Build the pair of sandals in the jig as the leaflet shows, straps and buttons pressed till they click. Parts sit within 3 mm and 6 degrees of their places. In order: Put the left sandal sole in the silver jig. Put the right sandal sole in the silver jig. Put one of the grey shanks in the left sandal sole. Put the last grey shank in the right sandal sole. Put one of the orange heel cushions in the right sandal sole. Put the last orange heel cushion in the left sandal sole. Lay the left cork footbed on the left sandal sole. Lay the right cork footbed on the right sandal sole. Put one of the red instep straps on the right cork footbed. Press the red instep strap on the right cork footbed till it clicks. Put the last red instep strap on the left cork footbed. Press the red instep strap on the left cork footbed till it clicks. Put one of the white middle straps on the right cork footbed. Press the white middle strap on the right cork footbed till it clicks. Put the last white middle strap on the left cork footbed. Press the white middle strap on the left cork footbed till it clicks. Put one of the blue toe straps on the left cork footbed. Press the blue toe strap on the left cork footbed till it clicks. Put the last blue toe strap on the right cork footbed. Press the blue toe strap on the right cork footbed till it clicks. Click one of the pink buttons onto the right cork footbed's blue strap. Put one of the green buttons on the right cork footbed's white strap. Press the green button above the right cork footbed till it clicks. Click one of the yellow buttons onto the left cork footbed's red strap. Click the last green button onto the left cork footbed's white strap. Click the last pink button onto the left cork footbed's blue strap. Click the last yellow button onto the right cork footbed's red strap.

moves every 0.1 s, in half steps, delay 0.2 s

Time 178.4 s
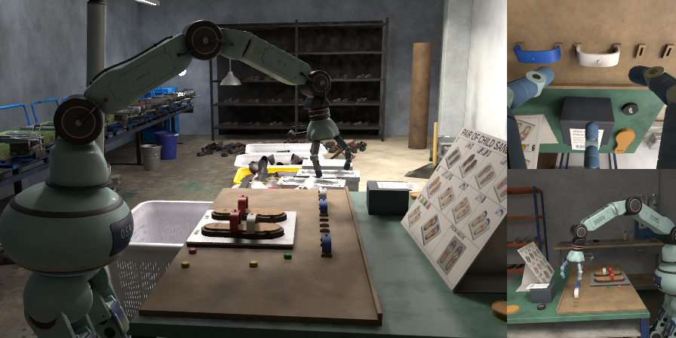C512 R554581622516599498558492581092t500446646i547527646m454527647e465488599

R502538501
R500524500
hold
hold
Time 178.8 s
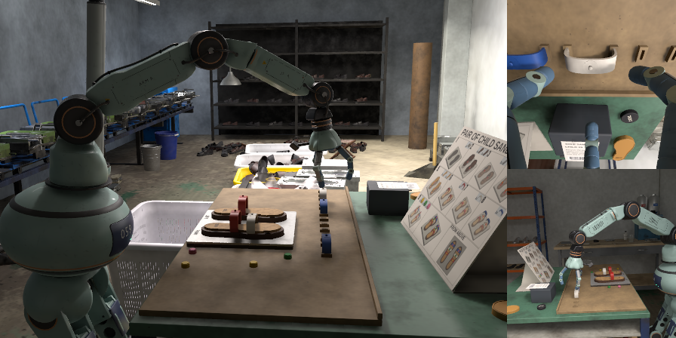C512 R555590623517599498558492581092t500446646i547527646m454527647e468494601

hold
R501510498500502500500
R501522498
R501536498
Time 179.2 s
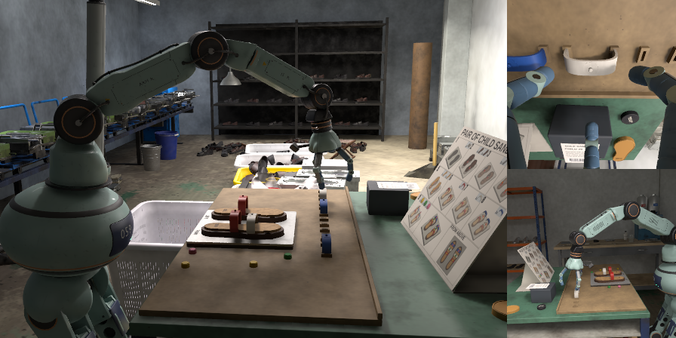C512 R555590623517599498558491581092t500446646i547527646m454527647e468494601

R500542500
R500538500
R498526499
R500512500
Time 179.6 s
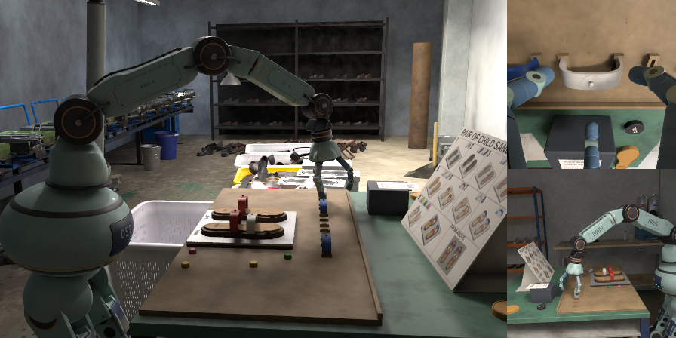C512 R555598623517599498559492581092t500446646i547527646m454527647e469498601

R500504500
hold
hold
Rt500506500i494497500m504497499
Rt500512498i489494498m509494498
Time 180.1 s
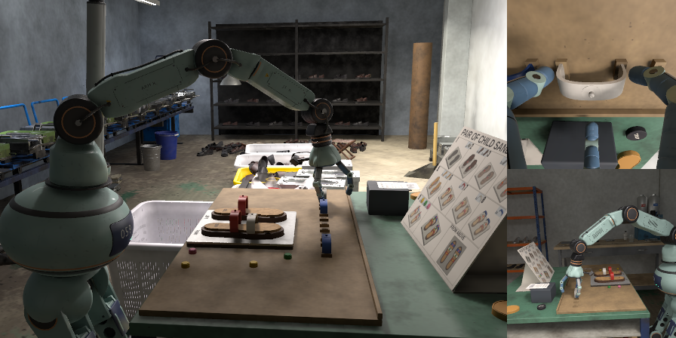C512 R555600623517599498559491581092t500446646i547527646m454527647e470499601

Rt500512496i489494496m510494496
Rt500502500i497498500m503498500
Rt500503501i495495501m504498501
hold
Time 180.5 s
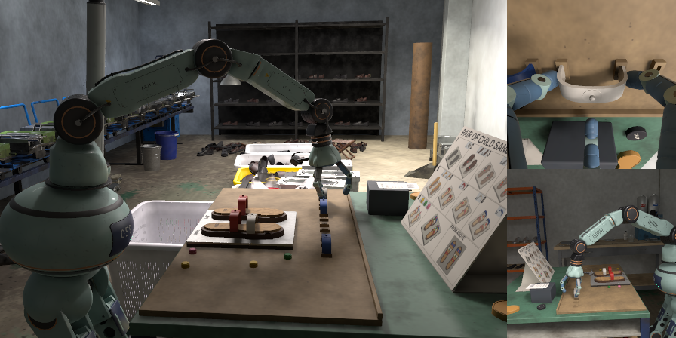C512 R555600623517599498559491581075t500454644i540525644m463521644e470499601

Rt500511499i489492498m509495498
hold
Ri490492497
Ri491491497
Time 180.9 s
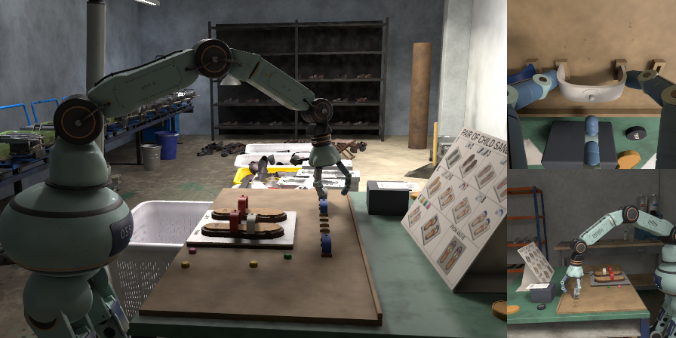C512 R555600623517599498559491581070t500454646i539524646m467519645e470499601

hold
hold
R497498501i492490498
R496496500
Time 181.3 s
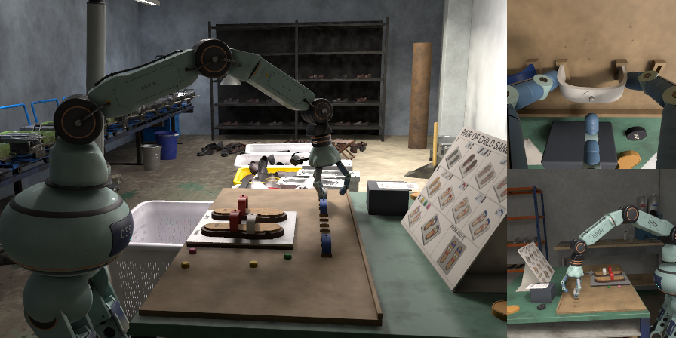C512 R555600623517599498558492581068t500454646i539525645m471517644e470499601

R497492501
R500486500
R500474500
R500460500
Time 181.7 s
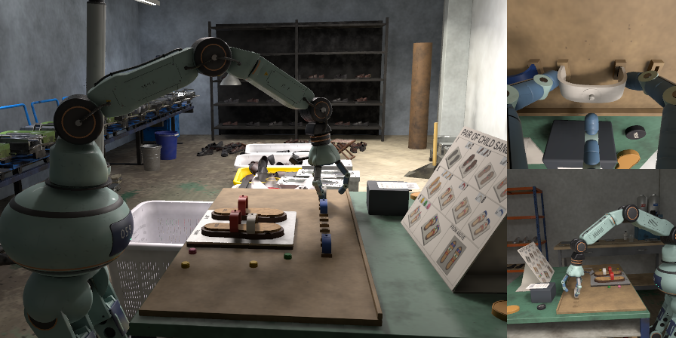C512 R555599623517599498558491581068t500454646i539525645m471517644e470498601

R500438500
R498420499
R495424497
R489440490500500500500t500509498i493489498
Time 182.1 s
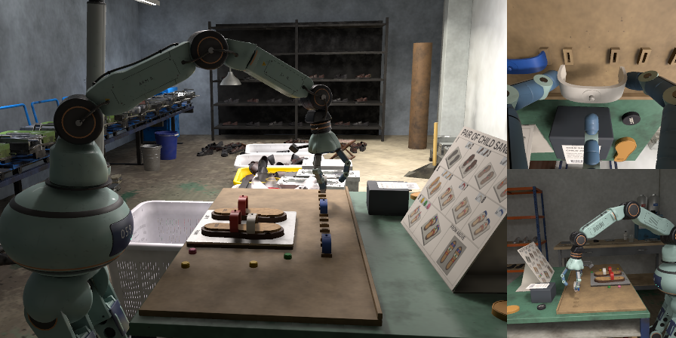C512 R555588623517598498558491581068t500454646i539525645m471517644e468494601

R471466473
R449488453499500497500
R429498432
R415500418
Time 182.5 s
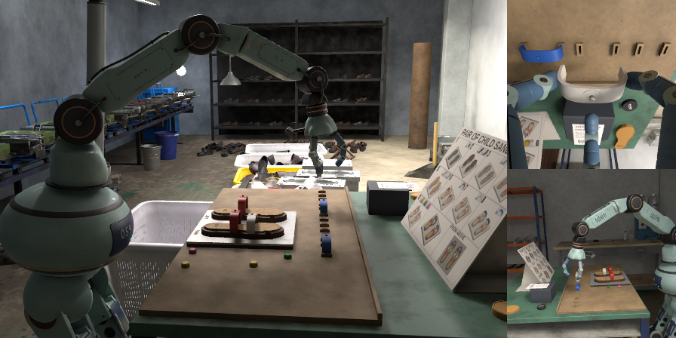C512 R550578619518598498558491581068t500455646i539525645m471517644e463484598

R407500412498500499500
R405500411
R404500413498500499500
R408502415498500499500
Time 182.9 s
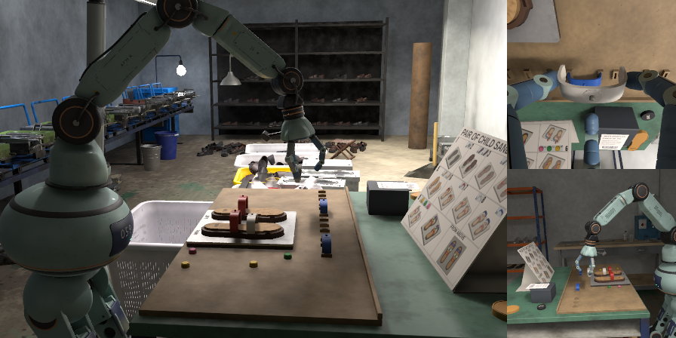C512 R532577601520598498558490581068t500455646i539525645m471517644e450468589

R414502420498498499500
R424502427
R445510449
R467526468
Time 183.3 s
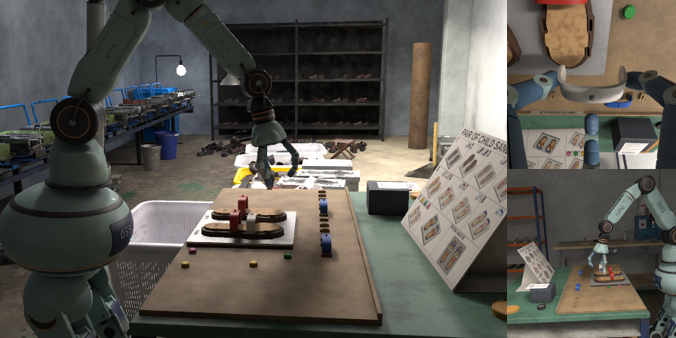C512 R512578584522597497557489581068t500455646i539525645m471517644e437457581

R487548485
R497564496
R500556500
R500538500
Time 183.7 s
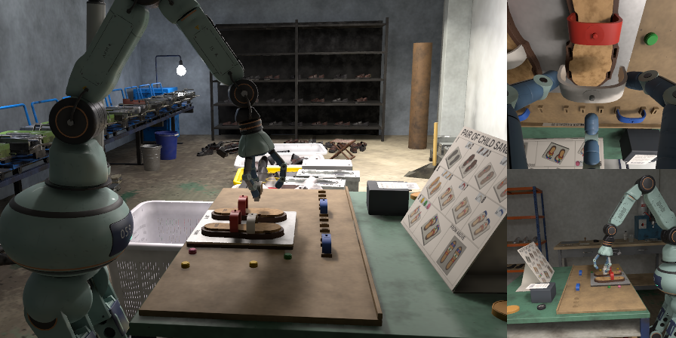C512 R505585577522598497557490581068t500455646i539525645m471517644e435456578

R500518500
hold
hold
R499502502
